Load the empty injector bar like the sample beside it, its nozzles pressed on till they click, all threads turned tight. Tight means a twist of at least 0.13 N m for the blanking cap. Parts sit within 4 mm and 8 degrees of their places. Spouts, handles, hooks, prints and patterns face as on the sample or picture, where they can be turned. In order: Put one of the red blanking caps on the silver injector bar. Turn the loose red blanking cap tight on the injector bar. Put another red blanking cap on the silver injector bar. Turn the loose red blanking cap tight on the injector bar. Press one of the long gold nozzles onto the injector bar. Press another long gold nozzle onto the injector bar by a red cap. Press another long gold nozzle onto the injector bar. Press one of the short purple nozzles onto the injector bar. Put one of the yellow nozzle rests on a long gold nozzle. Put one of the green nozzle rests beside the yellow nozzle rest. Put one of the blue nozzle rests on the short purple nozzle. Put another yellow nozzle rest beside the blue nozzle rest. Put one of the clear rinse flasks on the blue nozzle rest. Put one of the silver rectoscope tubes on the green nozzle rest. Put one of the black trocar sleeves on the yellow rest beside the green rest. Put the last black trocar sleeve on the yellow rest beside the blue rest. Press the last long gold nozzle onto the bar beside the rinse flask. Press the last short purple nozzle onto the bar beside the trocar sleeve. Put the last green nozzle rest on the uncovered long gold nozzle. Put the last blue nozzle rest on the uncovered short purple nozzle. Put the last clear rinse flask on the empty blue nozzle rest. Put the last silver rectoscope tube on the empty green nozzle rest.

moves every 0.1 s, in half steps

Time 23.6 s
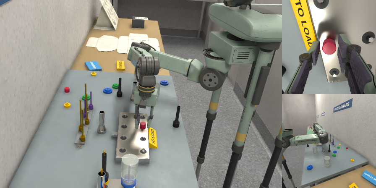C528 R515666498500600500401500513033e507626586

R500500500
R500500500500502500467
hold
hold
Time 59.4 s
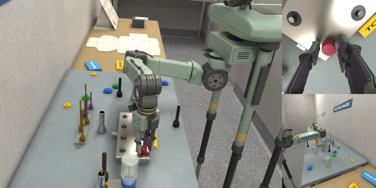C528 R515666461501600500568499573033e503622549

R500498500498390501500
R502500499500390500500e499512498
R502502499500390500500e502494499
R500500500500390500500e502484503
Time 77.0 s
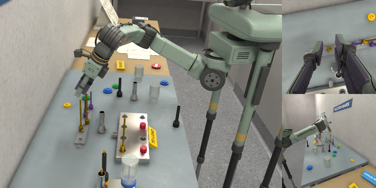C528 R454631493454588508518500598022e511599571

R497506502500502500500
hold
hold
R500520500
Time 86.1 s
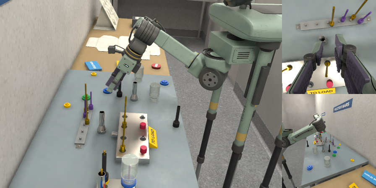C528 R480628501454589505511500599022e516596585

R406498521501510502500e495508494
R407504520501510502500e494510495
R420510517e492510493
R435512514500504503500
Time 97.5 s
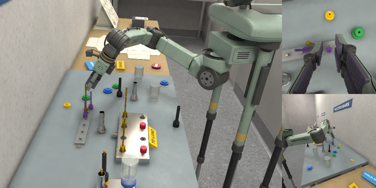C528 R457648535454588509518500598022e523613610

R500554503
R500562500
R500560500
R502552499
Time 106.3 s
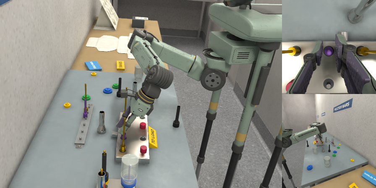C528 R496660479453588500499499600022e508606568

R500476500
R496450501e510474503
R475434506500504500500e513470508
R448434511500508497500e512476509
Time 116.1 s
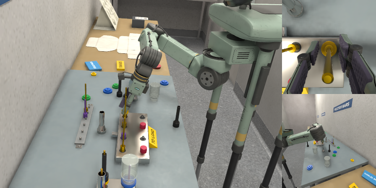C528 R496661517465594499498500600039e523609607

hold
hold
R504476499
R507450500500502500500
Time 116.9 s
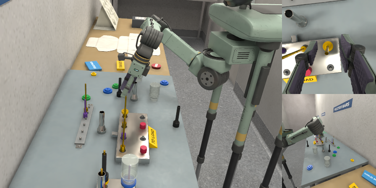C528 R494638518466594505513500599046e525599604

R436430525500538500500e509460478
R415458534500540500500e502478483
R402480543500538500500e496490485
R402494549501536502500e493498488
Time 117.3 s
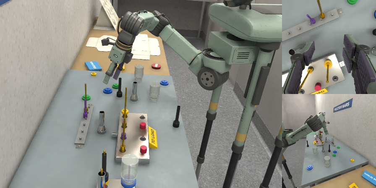C528 R476630525469594514540500592053e526593600

R406500558501532502500e495504496
R413502568500526503500e499508506
R424502579500514503500e506512521
R433504588e511516532
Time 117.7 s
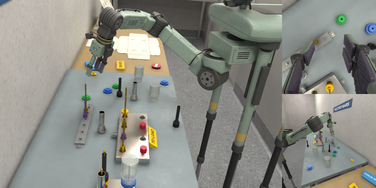C528 R459630541471594519554500584053e525594601

R443512590e515520536
R448526591501500502500e514526539
R459550576e510534537
R470576557e506542535
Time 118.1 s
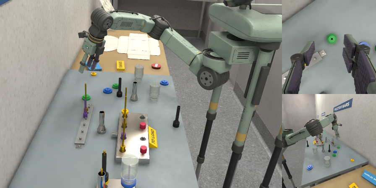C528 R449638558471594519554500584053e528600609

R482596533e503546530
R492600513e498546524
R500592503e496544518
R500576500e497536512
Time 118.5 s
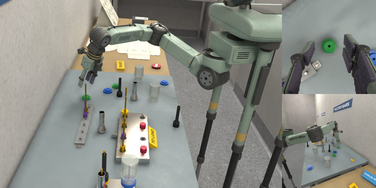C528 R447658561471594519554500584053e528609614

R500562500e496530508
R500542500e498516504
R502522499e500508503
hold
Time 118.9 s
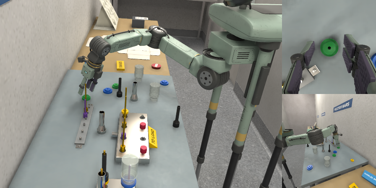C528 R447665561471594519554500584053e527614615

hold
hold
R501518502
R501534502501502502500
R501538502
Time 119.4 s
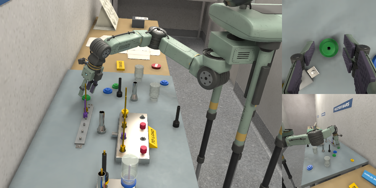C528 R448669561470594519554500584053e527616616

R500528500
R500516500
R500506500
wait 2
R500500500500500500460
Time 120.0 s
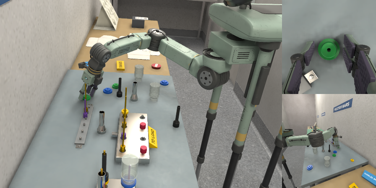C528 R448673561470593520555500584053e527618616

R500500500500500500460
R500500500500500500460
R500500500500500500460
R500502500498500501460
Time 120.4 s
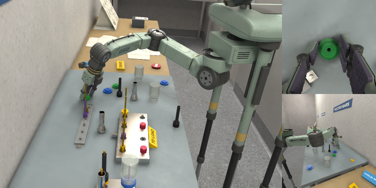C528 R448672561470593520555499584039e527617616

R500502500498500501490
R500502500499500498490
R499502498499500498490
R499502498500500500500
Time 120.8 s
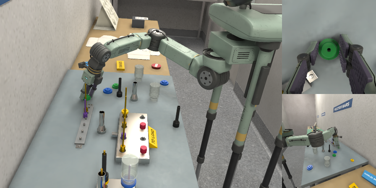C528 R448672561471594519555500584037e527618616

R500502500
hold
hold
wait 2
R498476501500498500500
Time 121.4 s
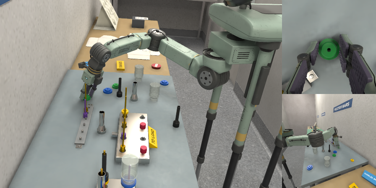C528 R448672561470594519555500584037e527618616

R500448500500496500500
R503420498500492500500e509458496
R505402494500488500500e512448493
R511394484500484500500e510452490
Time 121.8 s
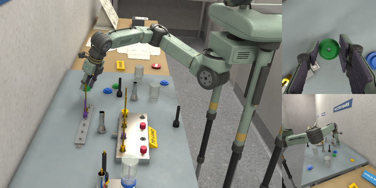C528 R448657561469594518550500587037e529610615

R517398472500482500500e508456487
R528404457500480500500e505456484
R538416444500478500500e503460480
R547430430500476500500e499466478
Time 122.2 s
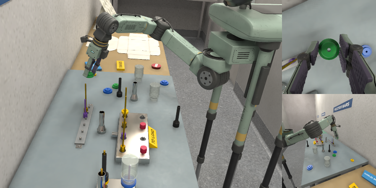C528 R453639554467593514539500592037e530601612

R554448419500476500500e494472475
R561466412500476500500e490478473
R563480408500478500500e487482470
R563490408499478498500e483486468
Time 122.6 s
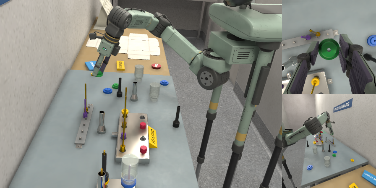C528 R464629536465593508522500598037e528596606

R563498408499478498500e481488464
R563500410499480498500e480488460
R560500413500482500500
R554500422500486500500e464512452
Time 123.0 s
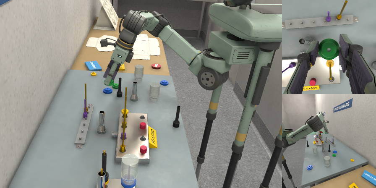C528 R480628514464593502505500600037e524593598

R547502432499488498500e464520455
R534504452
R523504468500496500500
R512502483
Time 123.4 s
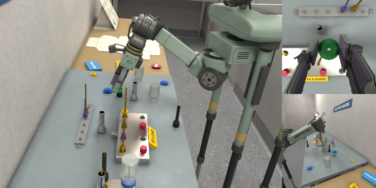C528 R488628503464593500499500600037e519595590

hold
R498500501499500498500
R498500501
R502500499
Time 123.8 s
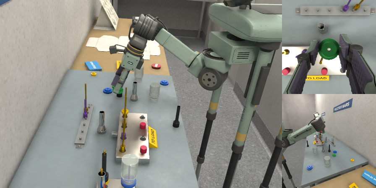C528 R488629502465594499499500600037e518595590

R512502493
R523502488
R528502484
R529504486
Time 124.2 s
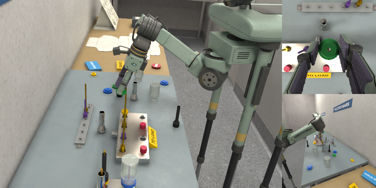C528 R492629500465594499499500600037e518594588

R523504488
R517502490
R509504496
R504506499
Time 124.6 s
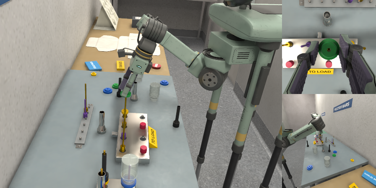C528 R496630498465594499499500600037e518594586

R500510500
R500512500
R500508500
Re504496502
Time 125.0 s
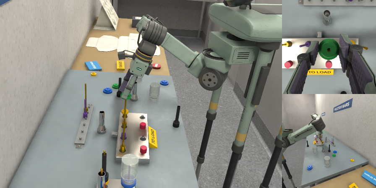C528 R496632498465594499499500600037e517595587

hold
hold
R500526500
R500554500
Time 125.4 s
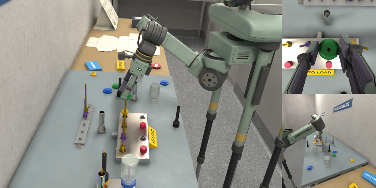C528 R496634498465594499499500600037e517595587

R498578501e489530508
R500588500e487532510
R500588500e488532507
R500576500
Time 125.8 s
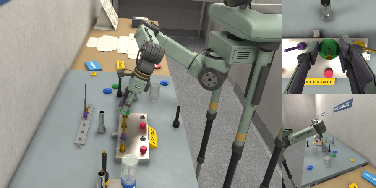C528 R496652498465594500499500600037e515602588

R500558500
R500540500
R500520500
hold
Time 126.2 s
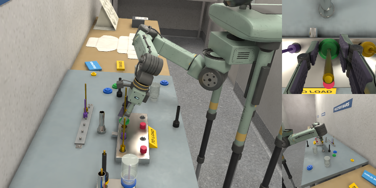C528 R496661498465594499499500600037e513606589

hold
R500500500500500500513
hold
hold
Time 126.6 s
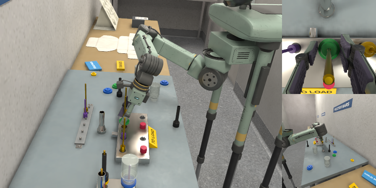C528 R496661498465594499499500600045e513606589

hold
hold
hold
R504476499
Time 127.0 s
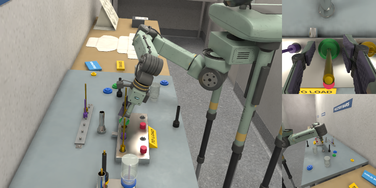C528 R496661498465594499499500600050e513606589

R507450500
R506424501500504500500e514462495
R501412502500510500500e518450491
R499400506502514499500e519448488
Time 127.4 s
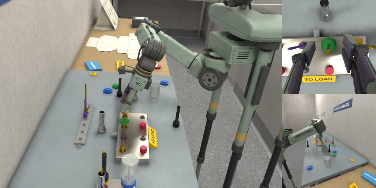C528 R497644498465594501503500600050e516599588

R497398512502516499500e520454490
R490406533500518500500e524462509
R482422556500518500500e530472530
R474450579500520500500e530490550
